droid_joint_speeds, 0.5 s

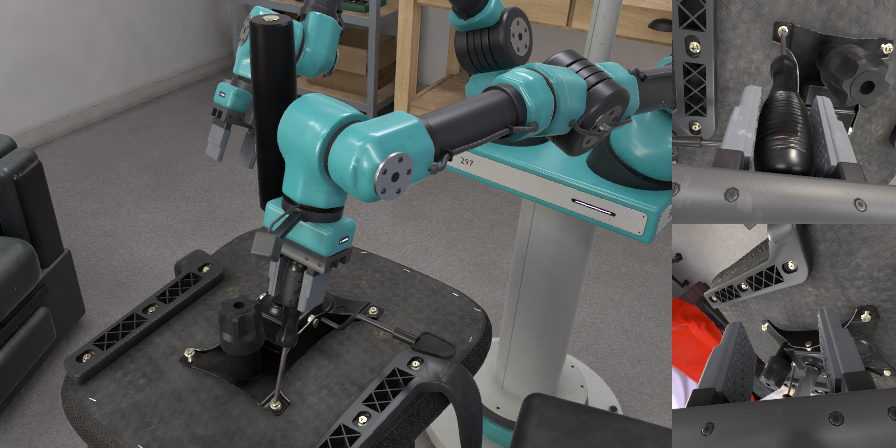R joints -2 34 109 -69 21 -18, 713 -260 973, 48 -1 -88, -86 21 -47, 49. L joints -8 75 19 161 -76 16, 878 53 960, 23 -5 -97, 11 -99 7, 34. Camera 1319 519 1450, -63 -57 -53, -67 74 0

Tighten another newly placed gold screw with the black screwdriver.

[0.00, 0.00, 0.00, 0.00, 0.00, 0.00, 0.48, 0.00, 0.00, 0.00, -0.01, 0.00, -2.01, 0.99]
